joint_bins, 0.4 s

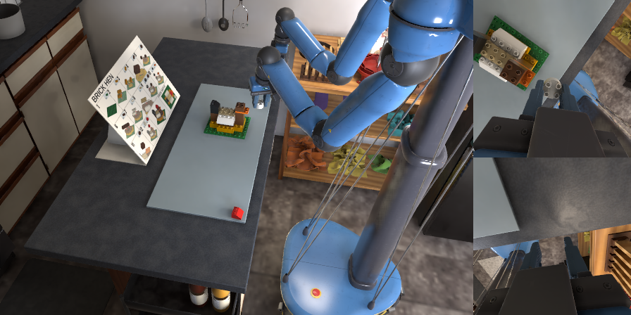R joints 41 9 104 0 -113 -41, 383 -481 999, 0 0 -100, 0 -100 0, 41. L joints -45 19 97 5 -103 -20, 425 -155 1041, 10 -22 -97, -92 -39 0, 30. Torso joints 820. Base. Camera 310 1002 1910, 12 -70 -71, -98 -19 2

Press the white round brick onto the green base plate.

128 129 127 128 128 128 112 154 120 127 145 125 50 0 128 128 128 128
